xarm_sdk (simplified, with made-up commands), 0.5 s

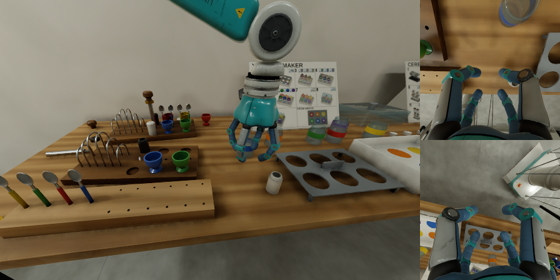R 389 -299 192, 1 1 -100, -2 100 1, 59, tips 0 -36 123, 36 0 123, 0 36 123, -36 0 123. L 444 66 100, 0 2 -100, 97 -25 0, 45, tips 0 29 123, 30 0 123, 0 -29 123, -29 0 123. Base. Head 24 30. Camera 159 37 287, 79 35 -50, 41 -91 0
right.set_servo_cartesian([388.6, -299.4, 191.6, 179.6, 0.6, -179.0])
right.set_gripper_position(398)
right.move_thumb(0.0, -36.3, 123.2)
right.move_index(36.2, 0.0, 122.9)
right.move_middle(0.0, 36.2, 122.9)
right.move_ring(-36.2, 0.0, 122.9)
left.set_servo_cartesian([443.7, 65.8, 99.7, -179.9, -1.2, 75.5])
left.set_gripper_position(304)
left.move_thumb(0.0, 29.5, 123.0)
left.move_index(29.7, 0.0, 122.9)
left.move_middle(0.0, -29.0, 122.6)
left.move_ring(-29.1, 0.0, 122.9)
base.move(0.0, 0.0, 0.0)
head.move(23.9, 30.1)

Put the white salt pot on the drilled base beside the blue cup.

right.set_servo_cartesian([388.6, -299.3, 191.5, 179.6, 0.6, -179.0])
right.set_gripper_position(401)
right.move_thumb(0.0, -36.5, 123.3)
right.move_index(36.5, 0.0, 123.0)
right.move_middle(0.0, 36.5, 123.0)
right.move_ring(-36.5, 0.0, 123.0)
left.set_servo_cartesian([445.9, -2.4, 84.5, -180.1, -0.6, 70.0])
left.set_gripper_position(303)
left.move_thumb(0.0, 29.4, 122.8)
left.move_index(29.8, 0.0, 122.8)
left.move_middle(0.0, -28.5, 122.9)
left.move_ring(-28.6, 0.0, 123.1)
